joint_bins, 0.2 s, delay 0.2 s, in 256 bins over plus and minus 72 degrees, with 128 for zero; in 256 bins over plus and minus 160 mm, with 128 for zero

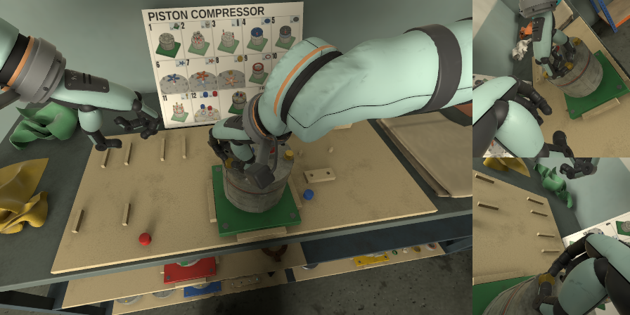R joints 119 57 -85 127 95 -63 74, 431 4 163, -1 0 -100, 67 75 -1, 3, tips 15 28 90, 15 49 91, 6 37 55. L joints 90 84 -48 127 131 -77 26, 425 144 224, 0 0 -100, -44 90 0, 15, tips 14 -20 91, 14 -58 91, 5 -37 62. Torso joints 154. Base. Head -1 37. Camera 206 -1 459, 63 -1 -78, -2 -100 0

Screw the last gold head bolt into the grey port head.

136 121 122 126 136 117 156 0 128 124 130 128 131 130 128 128 128 128 128 128 128 128 128 128 47 128 128 128 128 128 128 128 128 128 128 128 128 128 128 128
